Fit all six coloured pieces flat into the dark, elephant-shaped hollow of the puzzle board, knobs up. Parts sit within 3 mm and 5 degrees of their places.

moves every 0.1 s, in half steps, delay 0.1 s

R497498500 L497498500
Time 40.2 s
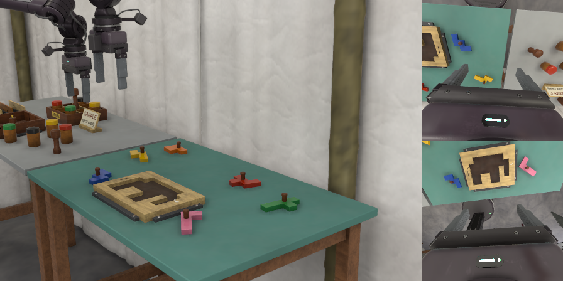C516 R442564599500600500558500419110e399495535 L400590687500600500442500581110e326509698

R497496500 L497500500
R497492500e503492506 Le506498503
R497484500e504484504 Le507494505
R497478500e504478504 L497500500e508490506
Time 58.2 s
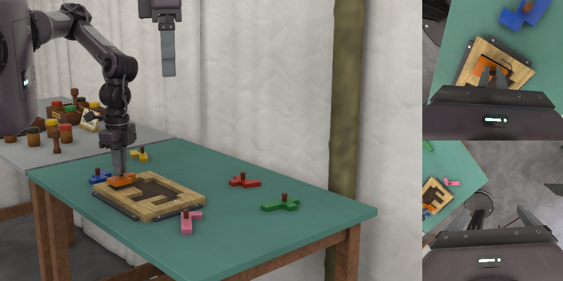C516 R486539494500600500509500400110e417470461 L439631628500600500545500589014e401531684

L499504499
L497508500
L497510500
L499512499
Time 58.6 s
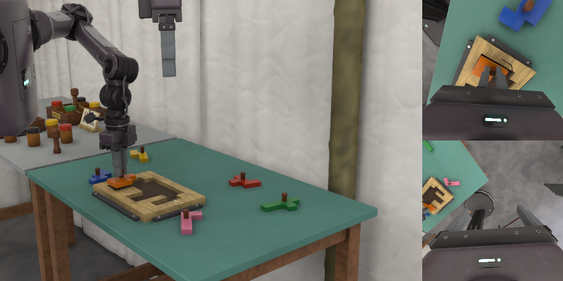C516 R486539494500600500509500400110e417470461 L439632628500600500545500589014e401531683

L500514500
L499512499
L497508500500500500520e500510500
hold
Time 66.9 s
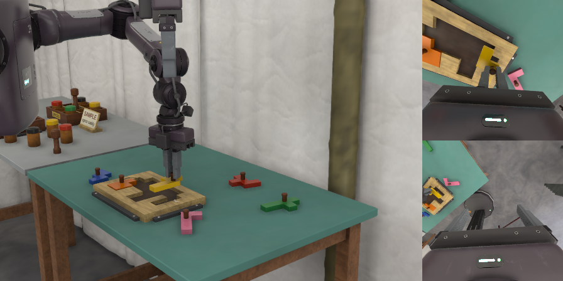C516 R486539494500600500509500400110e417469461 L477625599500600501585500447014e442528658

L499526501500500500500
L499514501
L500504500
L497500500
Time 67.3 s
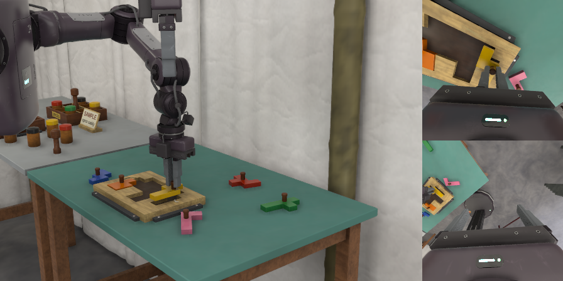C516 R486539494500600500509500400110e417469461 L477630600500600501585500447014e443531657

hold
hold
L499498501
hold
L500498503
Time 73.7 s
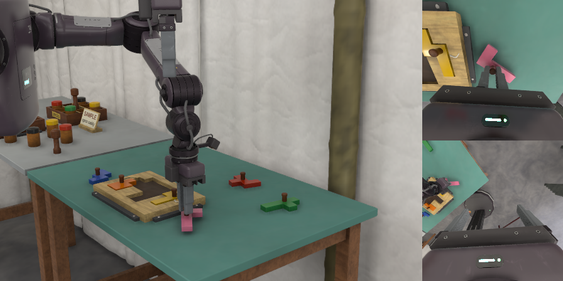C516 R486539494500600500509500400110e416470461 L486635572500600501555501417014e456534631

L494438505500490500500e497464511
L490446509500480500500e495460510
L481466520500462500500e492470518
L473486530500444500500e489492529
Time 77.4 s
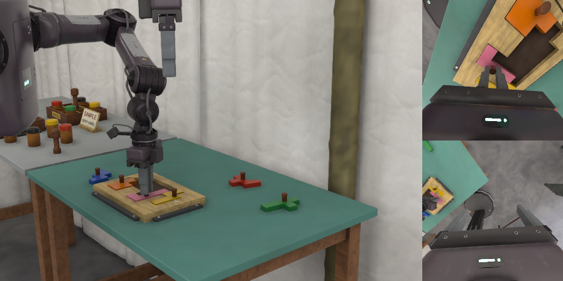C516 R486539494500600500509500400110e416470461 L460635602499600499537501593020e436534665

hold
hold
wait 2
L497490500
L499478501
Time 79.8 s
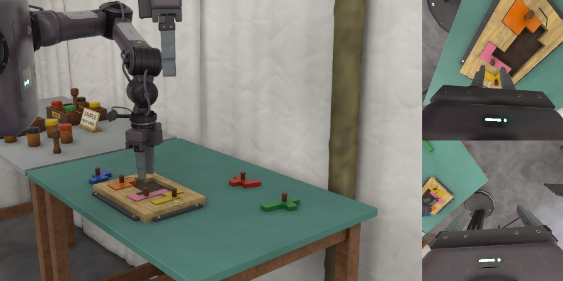C516 R486538493500600500509500400110e418470459 L460624601500600499537501593034e435529665

B518465502
B523455501
B527449501
B528447502
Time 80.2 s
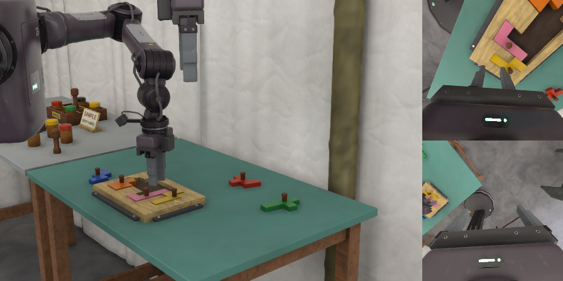C516 R497539478500600500509500400110e426470447 L470624586499600499537501593034e443529652

B527448502
B525451502
B522458501
B517468501
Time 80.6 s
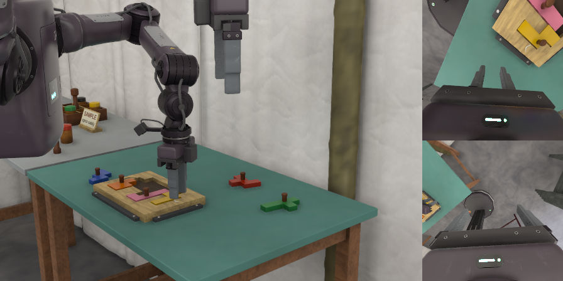C516 R512539455500600500510500401110e443470422 L485624563499600500536501593034e459529627

L496500504 B511479500
hold
hold
hold
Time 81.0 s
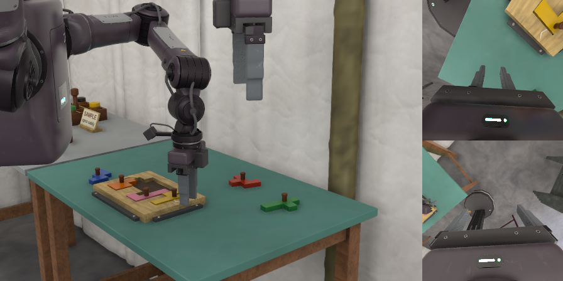C516 R516539450500600500510500401110e446470417 L488624558499600500536501593034e462529623

hold
hold
hold
hold
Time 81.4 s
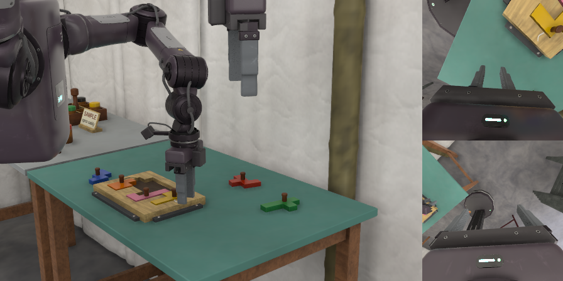C516 R515539451500600500510500401110e446470417 L488624559499600499536501593034e462529623

hold
hold
hold
L503500503
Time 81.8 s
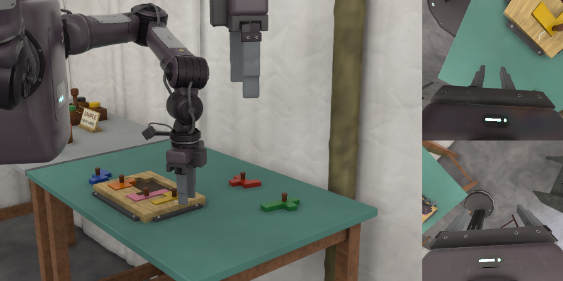C516 R515539451500600500510500401110e446470417 L488624559499600499536501593034e462529622

L512500508
L532500520
L552500533
L573502547
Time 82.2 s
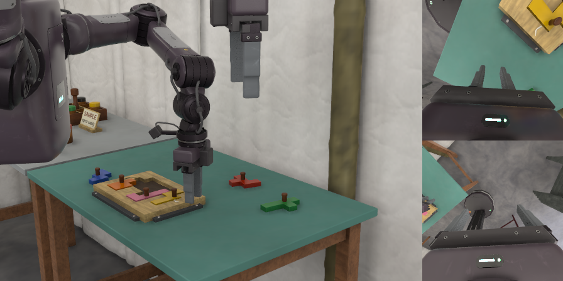C516 R515539450500600500510500401110e447470417 L495624563499600499536501593034e461529623

L588502558
L596502564e515494486
L599502564501500499500e524494478
L601502562e529496473
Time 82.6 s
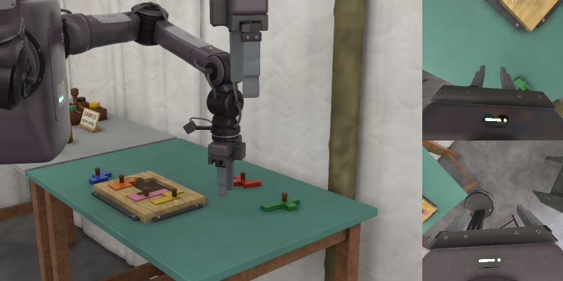C516 R515539451500600500510500401110e446470417 L516625576499600499536501593034e464529621

L599502561e537500463
L598502562e543504452
L594502561e548506445
L580504552
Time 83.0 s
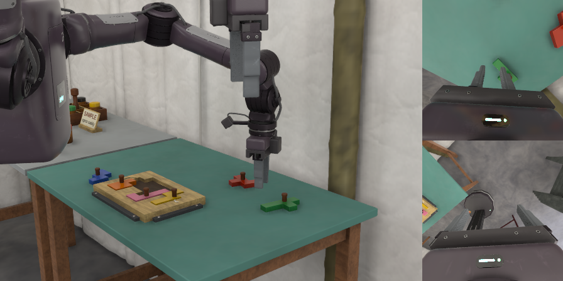C516 R515539451500600500510500401110e446470417 L535626588499600499536501593034e470528614

L563504540
L537510526
L516514512
L503514506
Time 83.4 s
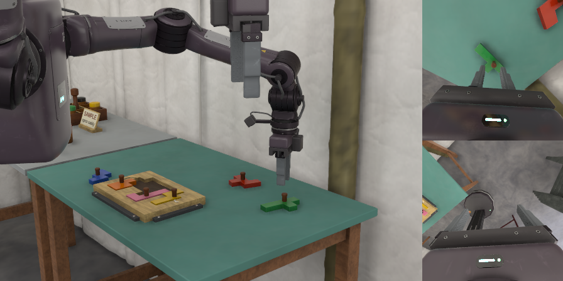C516 R515539450500600500510500401110e446470416 L548628596499600500536501593034e478532602

L499508501
L497504500501500499500
L496500498
hold
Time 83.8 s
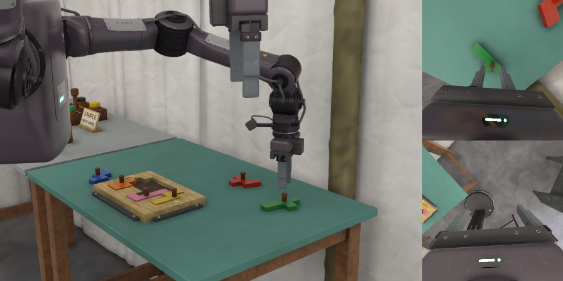C516 R515539451500600500510500401110e446470416 L548630596500600500536500593034e479533602

hold
hold
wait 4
L496508498
L496522498
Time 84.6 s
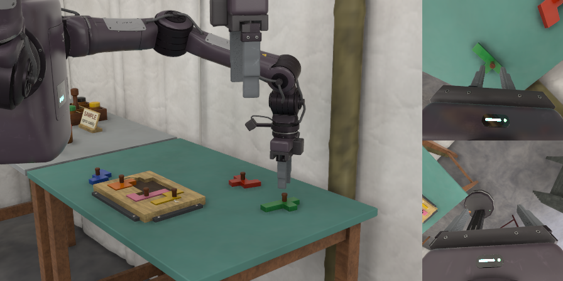C516 R515539451500600500510500401110e446470417 L548630596500600500536500593034e478533602

L497530500
L497530500500500500490
L496526498
L497518500
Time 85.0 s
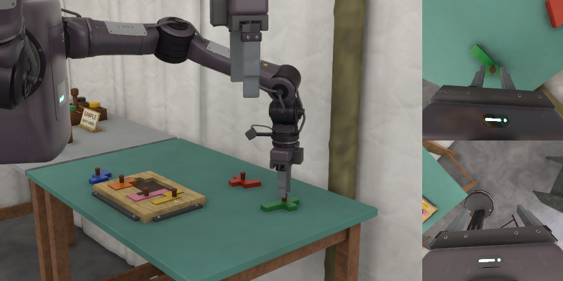C516 R515539451500600500510500401110e446470417 L548637596500600500536500593029e479537600

L497508500
hold
hold
L496496501500500500476
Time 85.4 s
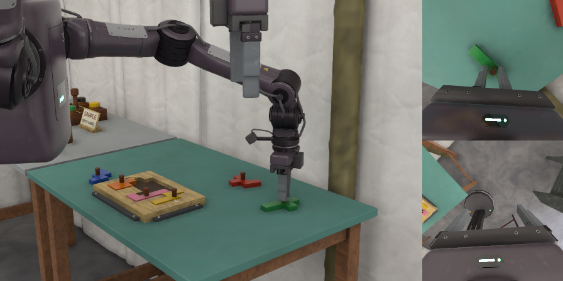C516 R515539451500600500510500401110e446470417 L548639596500600500536500593024e479538599

hold
L497498500
hold
L496498498
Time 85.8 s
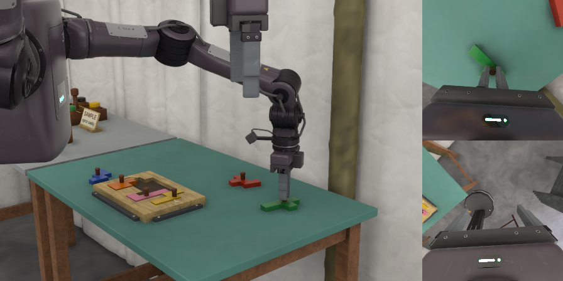C516 R515539451500600500510500401110e446470417 L548638596500600500536500593014e480538599

hold
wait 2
L497490500
L497480500
L494460500
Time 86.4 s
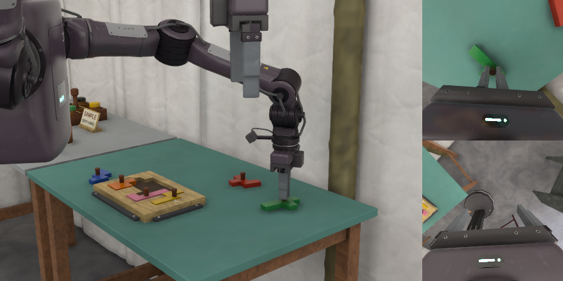C516 R515539451500600500510500401110e446470417 L548637596500600500536500593014e479537600

L492444500
L483438505500506500500
L468446510500516500500
L441464516500530500500e461466555
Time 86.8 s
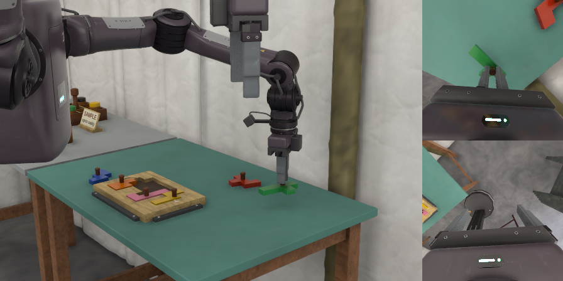C516 R515539450500600500510500401110e446470416 L545625597500600500541500591014e475530607

L414484525500542500500e443468571
L395496531499552501500e429476576
L385498535499558501500e419484574
L381498536500560500500e412492567
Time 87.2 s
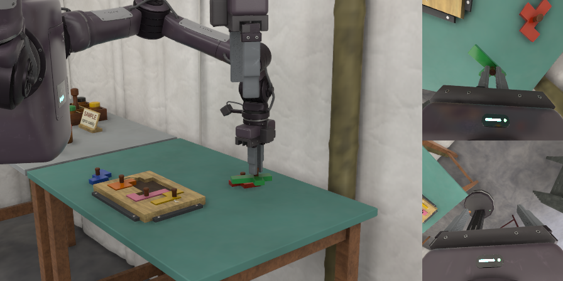C516 R515539451500600500510500401110e446469416 L524623604500600500572500569014e459524625

L382498535500560500500e405494560
L378502533500562503500e404504550
L381498533501562501500e396510544
L383500532500560500500e387524536
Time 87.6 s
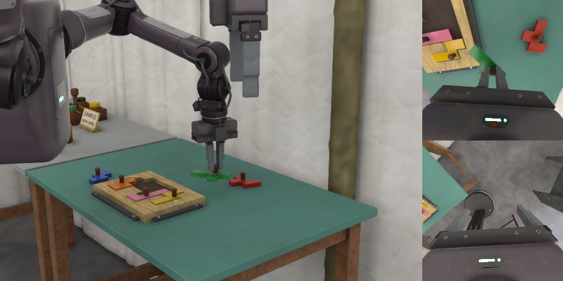C516 R515539451500600500510500401110e446470417 L501623610500600500594500535014e441523635

L385500532500560500500e381538527
L393498531501556501500
L408500527501546501500
L437508517500532500500
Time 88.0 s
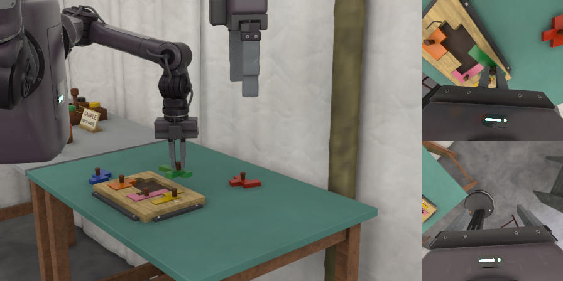C516 R515539451500600500510500401110e447470417 L475623618501600500599499489014e409533641

L463516510500520500500
L486526505
L496532501501502501500
L499524499
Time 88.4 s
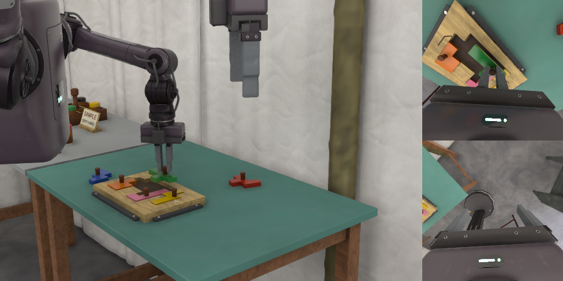C516 R515539451500600500510500401110e447470417 L471628620501600500598499480014e404535640

L497514497500500500500
hold
hold
hold
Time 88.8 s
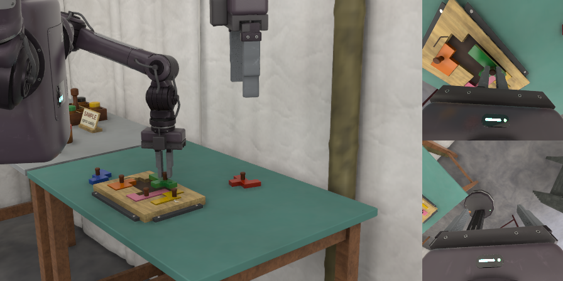C516 R515539451500600500510500401110e447470417 L470631620500600500598500480014e405534640

hold
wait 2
L500498497
hold
hold
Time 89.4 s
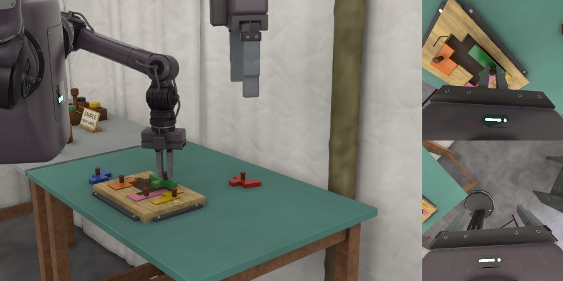C516 R515539451500600500510500401110e447470417 L471631619500600500598500480014e406534641

hold
L499500499
L500504500
L500508500
L497510500
L497512500
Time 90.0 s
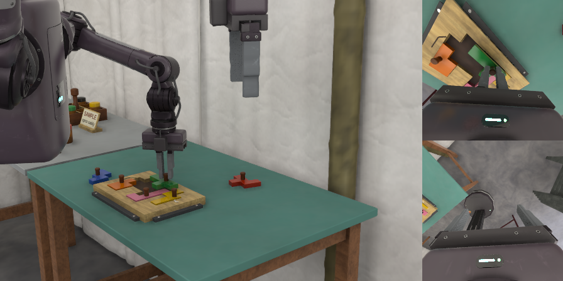C516 R515539451500600500510500401110e447470417 L471632620500600500598500480014e407534641

L499512499
L497510497
L499506496500500500520
L499502499
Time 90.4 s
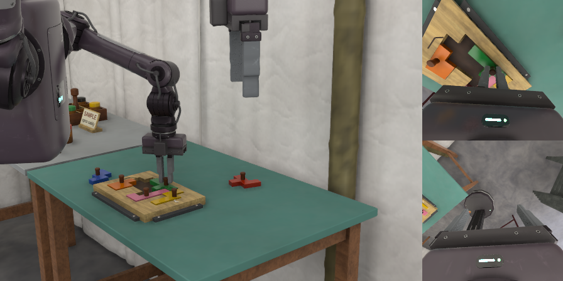C516 R515539451500600500510500401110e447470417 L471635620500600500598500480014e408534641

hold
hold
hold
hold
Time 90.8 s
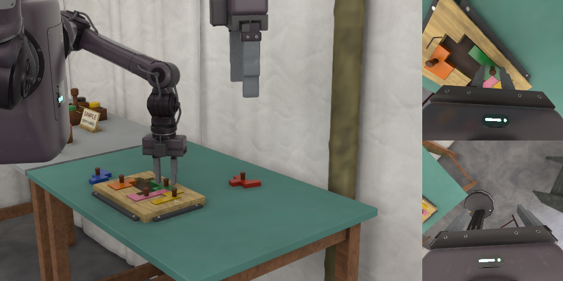C516 R515539451500600500510500401110e447470417 L471635620500600500598500480034e408534641

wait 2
L499492499
L499482499
L499466499
L503454500
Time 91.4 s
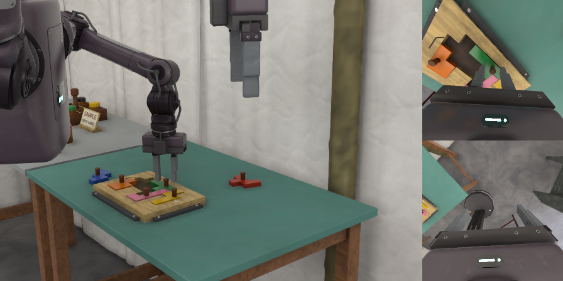C516 R515539451500600500510500401110e447470417 L471632620500600500598500480034e406534641

L521462505
L542478513
L571492524
L595498532
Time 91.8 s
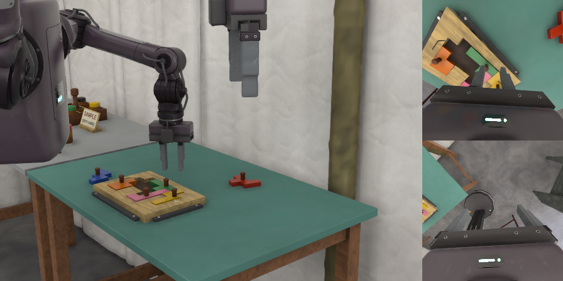C516 R515539451500600500510500401110e447470417 L480626623500600500598500480034e414531641

L609498536
L613498537
L613496537
L609496536
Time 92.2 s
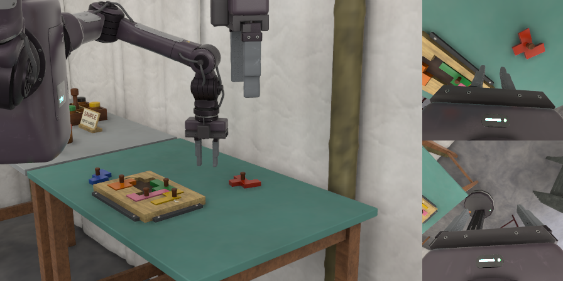C516 R516539451500600500510500401110e447470417 L502627631499600500598501480034e432528638

L595498532
L575502526
L547508516
L522512509
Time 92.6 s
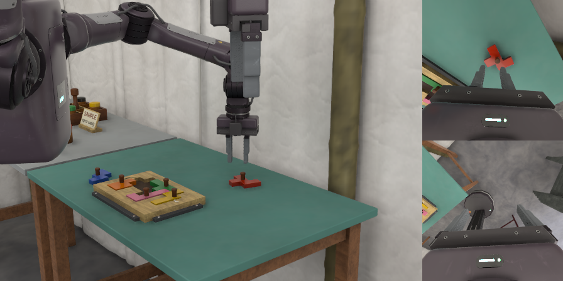C516 R516539451500600500510500401110e446470417 L523628637500600500598500479034e454529628

L506510503
L499506501
hold
L499500499
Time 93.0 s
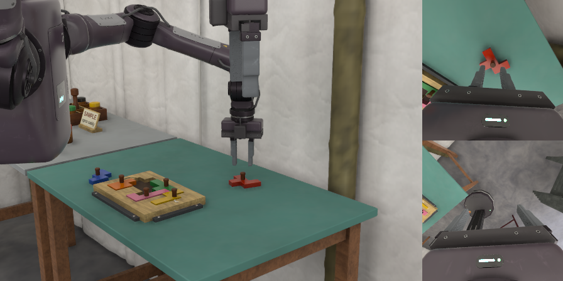C516 R515539451500600500510500401110e446470417 L524630638500600500598500480034e456530627

hold
hold
L496510498
L496522498
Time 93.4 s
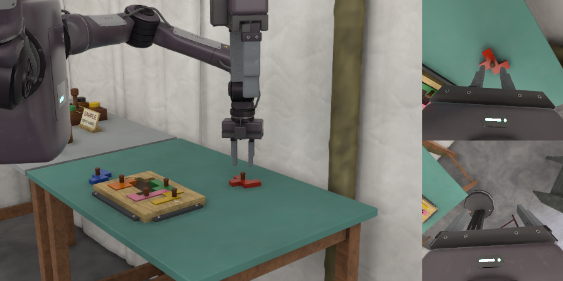C516 R515539451500600500510500401110e446470417 L524631638500600500598500480034e456531627

L499530499
L499530499500500500490
L499524499
L499516499
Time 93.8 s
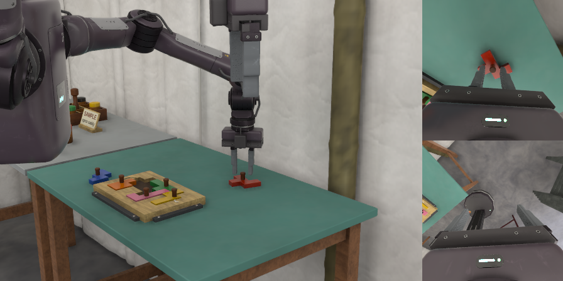C516 R515539451500600500510500401110e446470417 L524638638500600500598500480032e458534626

L497506497
hold
hold
L499498499499500499476
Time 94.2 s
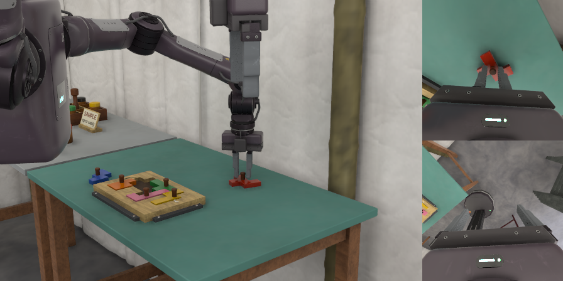C516 R515539451500600500510500401110e446470417 L524639638500600500598500480024e458535626

hold
hold
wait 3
L497490497
L497480497
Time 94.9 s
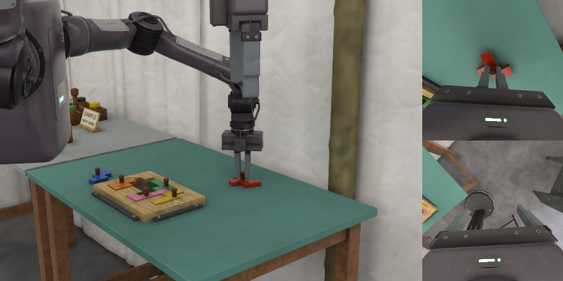C516 R515539451500600500510500401110e446470417 L524639638500600500598500480013e458535626

L499458499
L494440500e493468507
L482436498500508500500
L465444494500518500500
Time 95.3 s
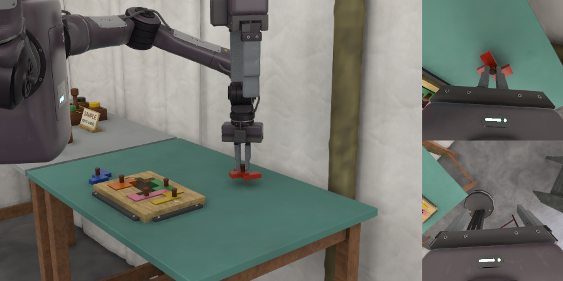C516 R515539451500600500510500401110e446470417 L523629638501600500598499479013e454528629

L435466492500532500500
L407486490500546500500
L386496488500556500500
L376496486500562500500
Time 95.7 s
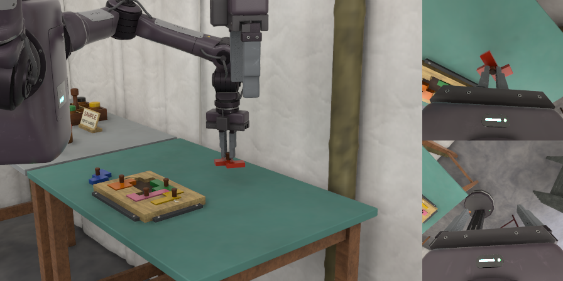C516 R515539451500600500510500401110e446470417 L508623637501600500588499452013e434526638

L375498485499564501500
L376500483500566503500
L376500483501566501500
L378498485500564500500e380530491
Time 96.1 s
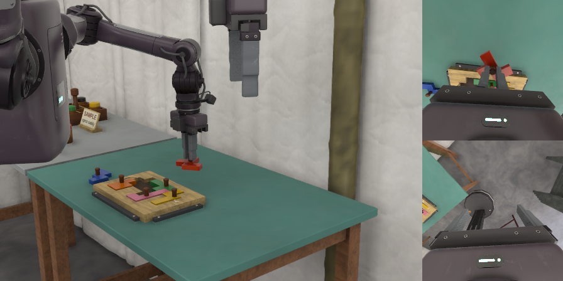C516 R515539451500600500510500401110e447470417 L480623634500600500555500416013e407534641

L386498485499558501500e392508483
L397500488499552501500e410486479
L430506491500536500500e444480483
L458514495500522500500e473482492
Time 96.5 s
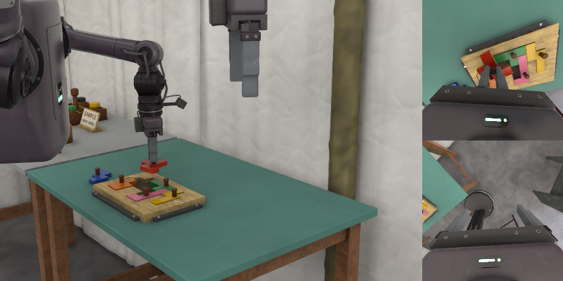C516 R515539451500600500510500401110e447470417 L457623631500600499516499401013e386533636

L482526498e500486500
L494534500500502500500
L499526499
L497514497
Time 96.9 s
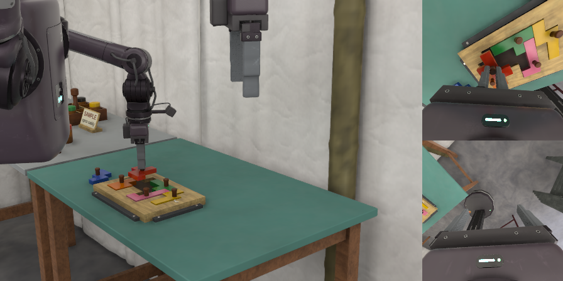C516 R515539451500600500510500401110e447470417 L453629631500600499509499400013e386531636

hold
hold
hold
hold
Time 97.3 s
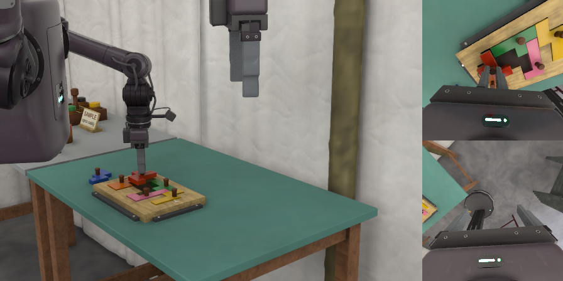C516 R515539451500600500510500401110e447470417 L453631631500600499509499400013e386531636

L500502500
L500504500
L499508499
L499510499
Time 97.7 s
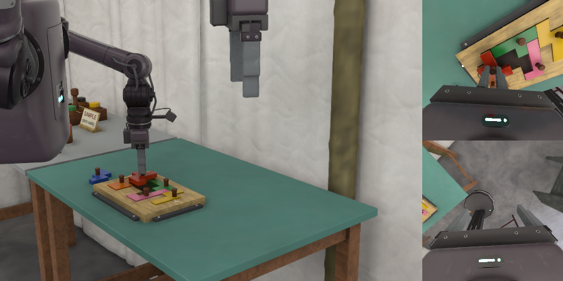C516 R515539451500600500510500401110e447470417 L454632631500600499509499400013e387531636

L497512497
L497512497
L499510499
L499508499500502500520
